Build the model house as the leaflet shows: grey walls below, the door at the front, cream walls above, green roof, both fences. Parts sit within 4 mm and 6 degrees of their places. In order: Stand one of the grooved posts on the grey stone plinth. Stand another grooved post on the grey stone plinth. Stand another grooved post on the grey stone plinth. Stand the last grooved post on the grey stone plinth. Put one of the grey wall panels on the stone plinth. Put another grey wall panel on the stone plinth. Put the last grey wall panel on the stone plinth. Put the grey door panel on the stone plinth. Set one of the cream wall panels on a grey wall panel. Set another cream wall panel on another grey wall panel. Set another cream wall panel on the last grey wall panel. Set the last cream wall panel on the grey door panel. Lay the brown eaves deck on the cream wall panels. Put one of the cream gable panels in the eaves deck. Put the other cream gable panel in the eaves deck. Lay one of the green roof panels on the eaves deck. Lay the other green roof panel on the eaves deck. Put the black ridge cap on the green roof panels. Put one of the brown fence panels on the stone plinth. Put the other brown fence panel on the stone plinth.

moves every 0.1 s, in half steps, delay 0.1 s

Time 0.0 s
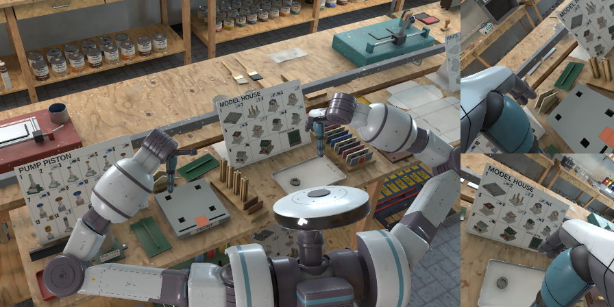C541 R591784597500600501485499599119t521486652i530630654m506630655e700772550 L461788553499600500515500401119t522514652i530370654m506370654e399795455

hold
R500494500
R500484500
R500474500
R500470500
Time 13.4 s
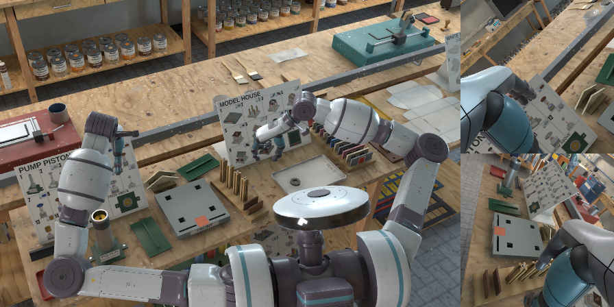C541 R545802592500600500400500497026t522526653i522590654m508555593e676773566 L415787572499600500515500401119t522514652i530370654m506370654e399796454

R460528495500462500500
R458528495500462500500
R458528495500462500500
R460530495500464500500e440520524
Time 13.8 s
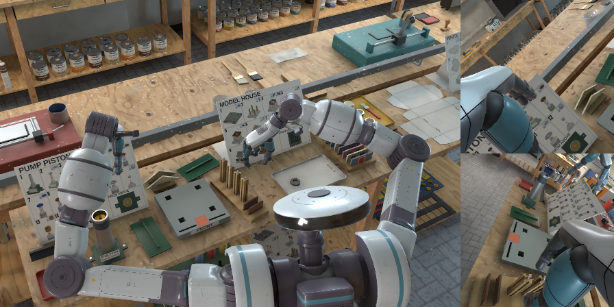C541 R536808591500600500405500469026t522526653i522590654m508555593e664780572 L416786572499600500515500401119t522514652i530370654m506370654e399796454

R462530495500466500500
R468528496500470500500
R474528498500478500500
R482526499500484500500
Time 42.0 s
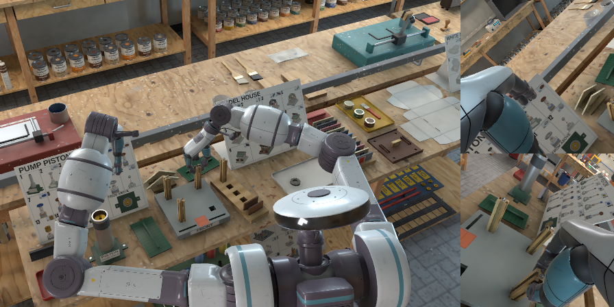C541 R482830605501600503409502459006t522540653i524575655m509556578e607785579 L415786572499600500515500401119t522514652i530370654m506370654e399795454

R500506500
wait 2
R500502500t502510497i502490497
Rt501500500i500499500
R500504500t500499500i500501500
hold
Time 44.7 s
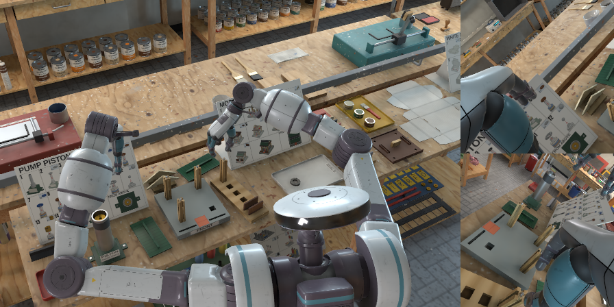C541 R506816617500600502416501446025t521526653i522589655m508554593e621781579 L416787572499600500515500401119t522514652i530370654m506370654e399796454

R508514505500498498500
R502510500
hold
hold
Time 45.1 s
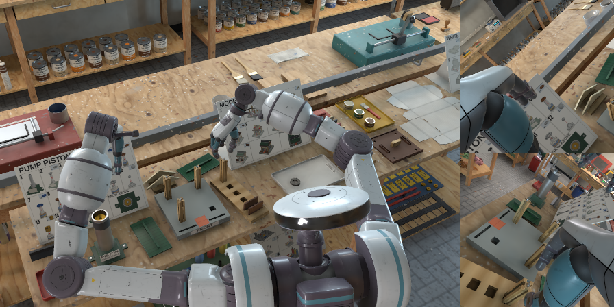C541 R508818617501600502416502445025t521526653i522589655m508554593e621782579 L415786572499600500515500401119t522514652i530370654m506370654e399796454

hold
R500512500t500503500i500497500
R500526500t500505500i500495500
R500540500
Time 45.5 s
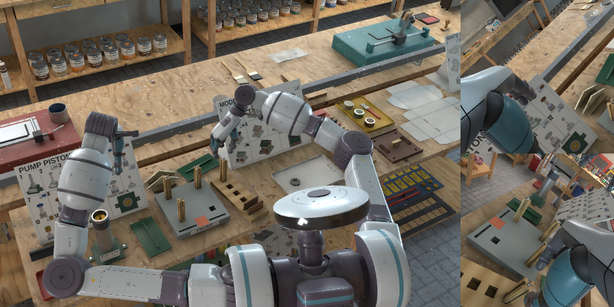C541 R508822617501600502416502445020t522530653i522586655m508554593e621784580 L415786572499600500515500401119t522514652i530370654m506370654e399796454

R500544500t500504500i501495500
R500542500t500503500i501495500e508520499
R500534500t500503500i501495500e506514500
R500520500t499503500i500495500e504510500
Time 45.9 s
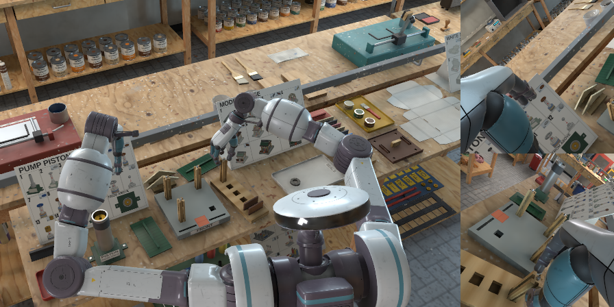C541 R508829617501600502416502445015t522533653i523581655m508554593e622788580 L415786572499600500515500401119t522514652i530370654m506370654e399796454

R502514500t500504500i500495500e504508500
Rt500504500i500495500e504504500
R500502502t500504500i501495500
R500500500498500500500t500504500i501495500
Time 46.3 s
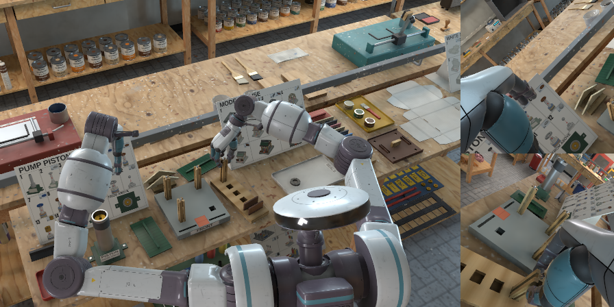C541 R508831617501600502416502445008t522537653i524576655m508554593e622789580 L416787572499600500515500401119t522514652i530370654m506370654e399796454

R500500500t500503499i501496499
Rt501511497i502489496m500500497
Rt502519494i503482493m500499496
Rt502520494i503481493
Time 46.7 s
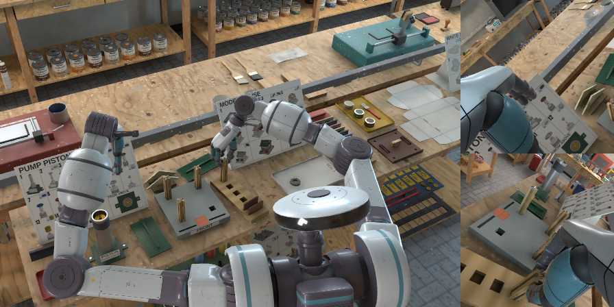C541 R508831617501600501416501445006t522538653i525574654m508554590e622789580 L415786572499600500515500401119t522514652i530370654m506370654e399796454

Rt502521494i503481493m500500496
Rt502520494m500500496
Rm500500496
Rm500500496
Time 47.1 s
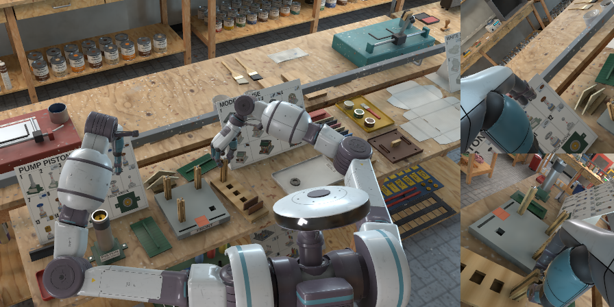C541 R508831617501600501416501445005t521539653i525574654m508553586e622789580 L415786572499600500515500401119t522514652i530370654m506370654e399796454

R500496500
R500492500m500500496
R500486500
R500484500t503520494m500501497
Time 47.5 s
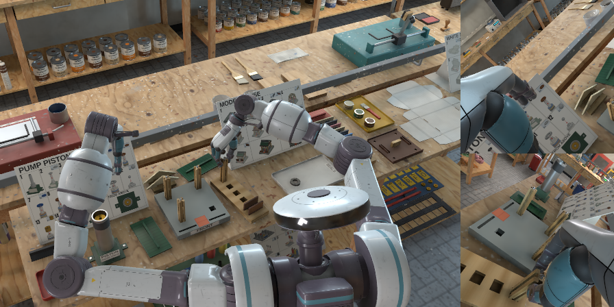C541 R508830617501600501416501445005t521539653i525574654m509554581e622789580 L415787572499600500515500401119t522514652i530370654m506370654e399796454

R500482500
R498478498
R495472488500502500500m500501499e506480498
R492470472500504500500e514476497
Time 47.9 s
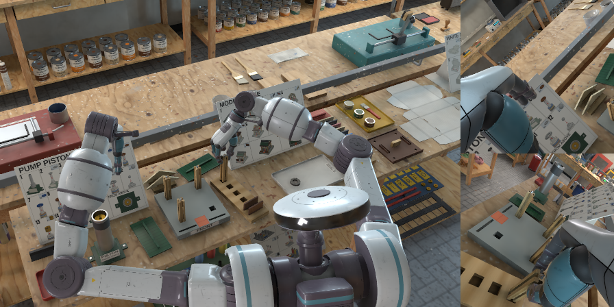C541 R507825617501600501416501446005t521539653i525574655m509555580e622786580 L415787572499600500515500401119t522514652i530370654m506370654e399796454

R489472453500506500500
R485478435500508500500
R480482421500510500500e526484498
R478486411500510500500e520476499
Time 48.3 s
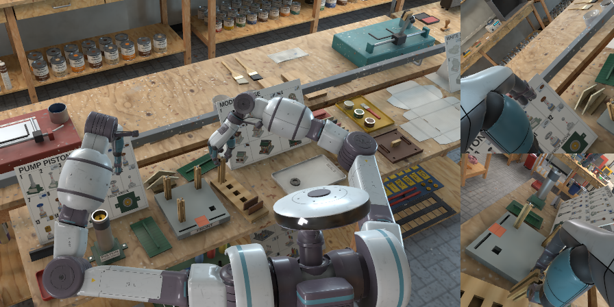C541 R504820604501600502413502451006t521539653i525574655m509555579e626782579 L416787572499600500515500401119t522514652i530370654m506370654e399795453

R475490405500510500500
R477496405498512500500
R478498415498512500500e510482497
R481506427498508500500
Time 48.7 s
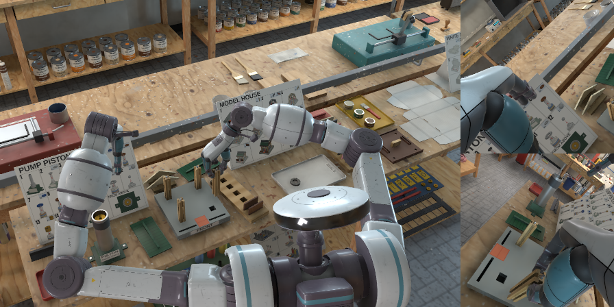C541 R498819583502600502409502459006t521539653i525574655m509555579e629778579 L415786572499600500515500401119t522514652i530370654m506370654e399796454

R486514447498506500500
R492524465498504500500
R497522484
R498516494t504520494
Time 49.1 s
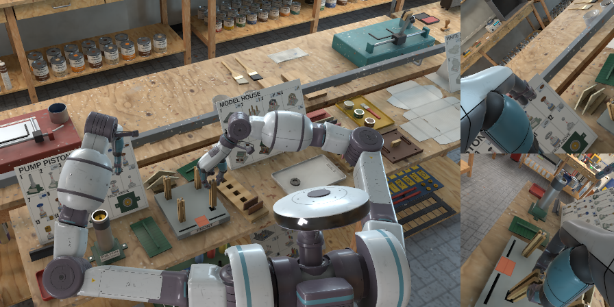C541 R497823576502600501408503461006t521539653i525574655m509555579e629778579 L415787572499600500515500401119t522514652i530370654m506370654e399796454

R500508500
hold
hold
hold
R500500502
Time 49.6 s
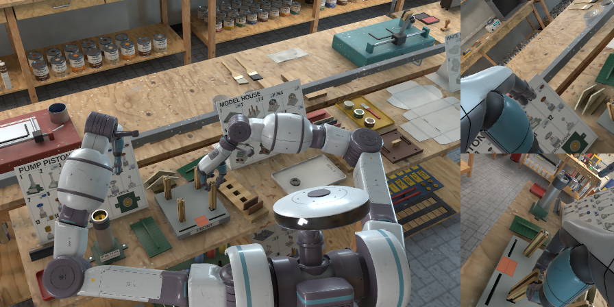C541 R497824576502600501408502461006t522539653i525574654m509555579e629779579 L415786572499600500515500401119t522514652i530370654m506370654e399796454

R498504504
R498506504
R498506502
R500504500
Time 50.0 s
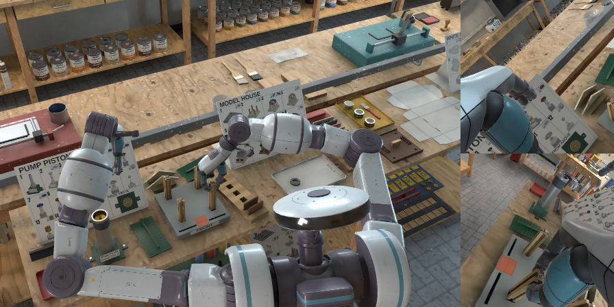C541 R496825577502600501408502461006t522539653i525574654m509555579e629780579 L415787572499600500515500401119t522514652i530370654m506370654e399796454

R500504500
R500504500
R500504500
R500506500
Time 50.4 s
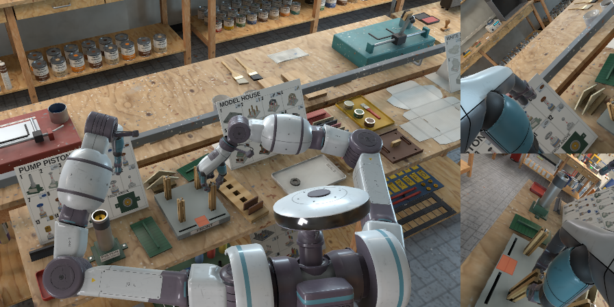C541 R496826577502600501408502461006t522539653i525574654m509555579e629780579 L415786572499600500515500401119t522514652i530370654m506370654e399796454

R500508500e500496500
R500508500
R500510500
R500510500
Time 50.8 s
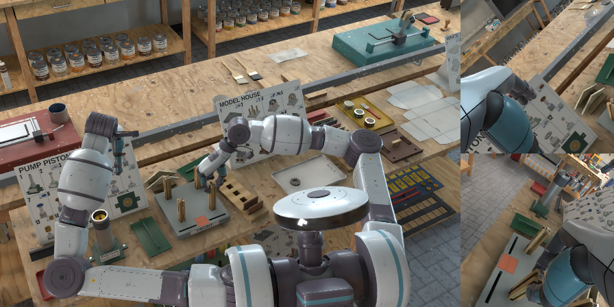C541 R496827577502600501408502461006t522539653i525574655m509555579e629780579 L415787572499600500515500401119t522514652i530370654m506370654e399796454

R500512500
R500510500
R500508500
R500504500
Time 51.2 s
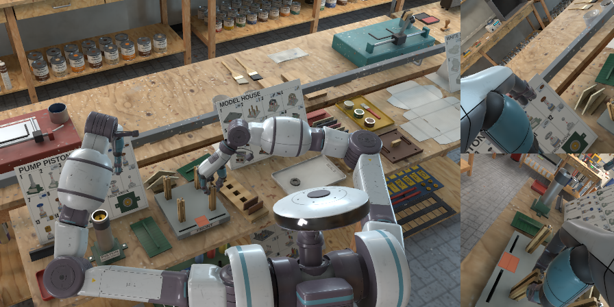C541 R496830577502600501408502461006t522539653i525574655m509555579e629782579 L415786572499600500515500401119t522514652i530370654m506370654e399796454

R500502500
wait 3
R500500500t502510497i501490497
R500502500t500501500i500499500
Rt500499500i500501500
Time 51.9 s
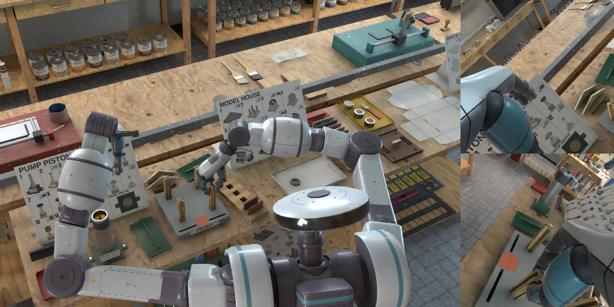C541 R496830577502600501408502461006t522538653i525574655m509555579e629782579 L415786572499600500515500401119t522514652i530370654m506370654e399796454

hold
Rt500499500i500500499
Ri500501500
Rt500495500i499505500m500500501
Rt500493500i499509500m500499506
Ri498508500m500500507
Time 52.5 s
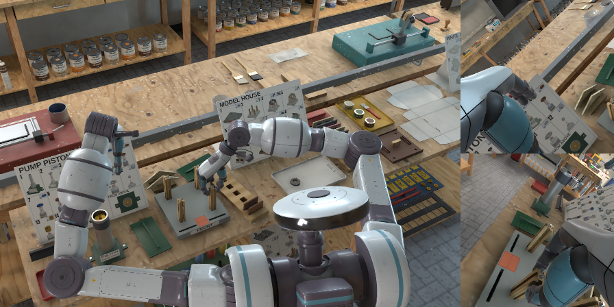C541 R496830577502600501408502461013t522534653i524579655m509555580e629782579 L415786572499600500515500401119t522514652i530370654m506370654e399796454

Rt500498500m500500507
Ri499501500m500500507
R500494500m500499506
R500484500
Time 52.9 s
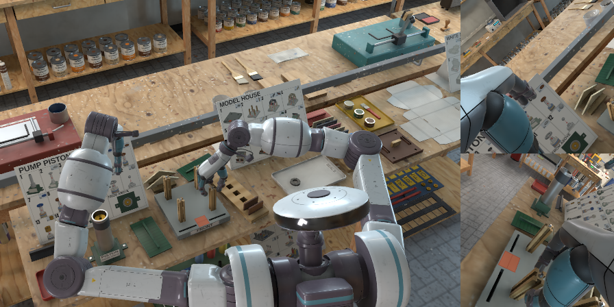C541 R496830577502600501408502461019t522530653i523585655m509555589e629782579 L415786572499600500515500401119t522514652i530370654m506370654e399796454

R500468500m500500502
R500450500t499501500m500500502e500468496
R500446500
R500456500
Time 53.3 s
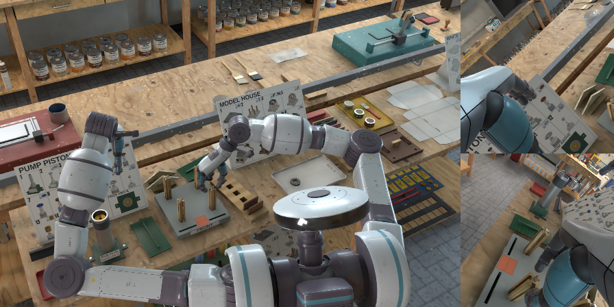C541 R496822577502600501408502461018t522531653i523585655m509554593e629776579 L415786572499600500515500401119t522514652i530370654m506370654e399795453

R500476500
hold
R500498500
hold
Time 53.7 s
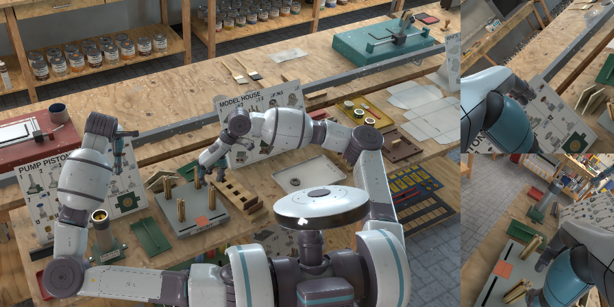C541 R496817577502600501408502461018t521531653i523585655m509554593e629775579 L415786572499600500515500401119t522514652i530370654m506370654e399795453

hold
Rt500499500i500501500
Rt500491502i501511502m499502507
Rt500475503i503526503m498513536
Rt501466501i507536500m497546557
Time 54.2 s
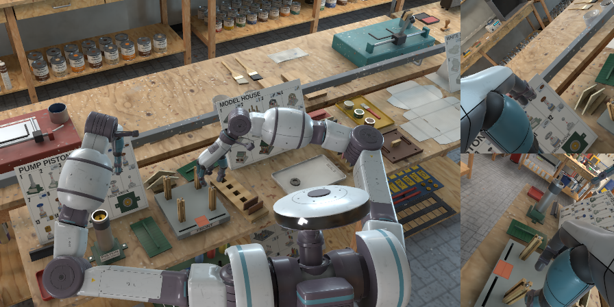C541 R496817577502600501408502461034t521522655i524597657m508555605e629775578 L415786572499600500515500401119t522514652i530370654m506370654e399795453

Rt501468498i509531497m499570550
Rt500477496i508519496m502562525
Rm503531504
Ri502503499m502513499
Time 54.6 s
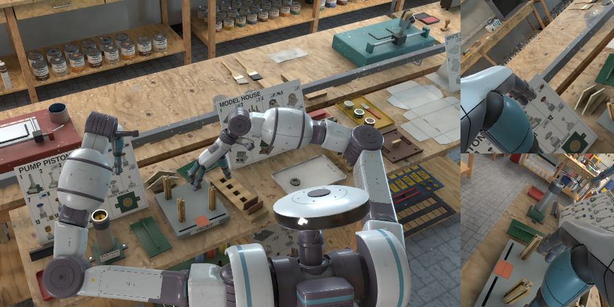C541 R496817577502600501408502461119t521488652i533629654m508625655e629775579 L415786572499600500515500401119t522514652i530370654m506370654e399795453

hold
hold
R513494509500504500500t500503501i500494501m501495500
R527490518502508500500t500506501i500490501m501490500
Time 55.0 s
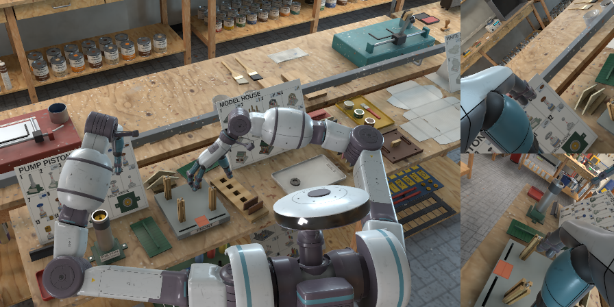C541 R497817577502600501408502462119t521487652i534628654m509629654e630775578 L415787572499600500515500401119t522514652i530370654m506370654e399795453

R546490527502514502500t500509501i500488500m500488500
R560496534500518502500t500510501i500489500m500488500e568492493
R575500543500520502500t500510500i500490500m500489500e583492488
R584502552500522502500t500511500i500490500m500489500e589500484
